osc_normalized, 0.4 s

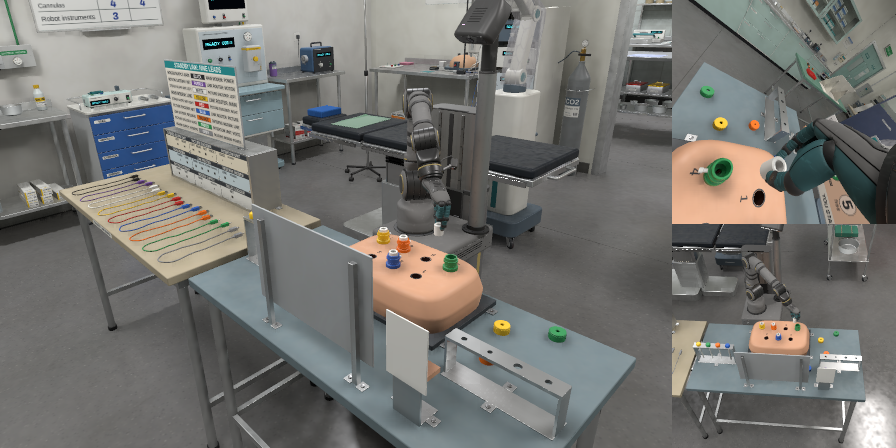R 343 308 250, 1 0 -100, 57 82 1, 10, tips 12 23 104, 13 53 105, 6 38 52. Base. Camera 1272 984 757, -60 -69 -40, -74 67 -4

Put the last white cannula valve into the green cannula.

[-0.077, 0.041, -0.303, 0.001, 0.003, 0.068, 1.00, 0.000, 0.000, 0.000, 0.000, 0.000, 0.000, 0.000, 0.000, 0.000, 0.000, 0.000, 0.000]
